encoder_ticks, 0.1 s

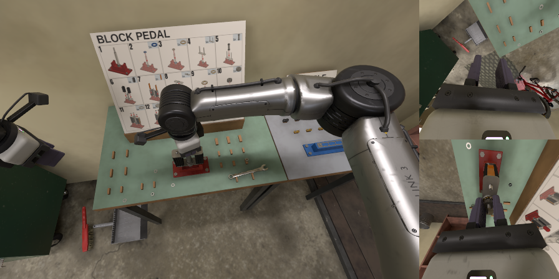R joints 93 15 -96 100 92 -84 -21, 470 18 143, 0 -1 -100, 96 27 0, 17. L joints 92 70 -85 115 92 -86 5, 471 345 202, 13 -11 -99, -65 -76 0, 31. Torso joints 274. Base. Head -8 60. Camera 226 -10 607, 49 -7 -87, -14 -99 0
3108,2216,952,3185,3093,1087,1809,17,3090,2840,1081,3357,3099,1072,2109,31,274,0,0,2048,1954,2732

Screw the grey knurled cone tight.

3110,2212,946,3180,3096,1098,2143,14,3090,2841,1080,3355,3098,1072,2107,31,275,0,0,2048,1954,2732
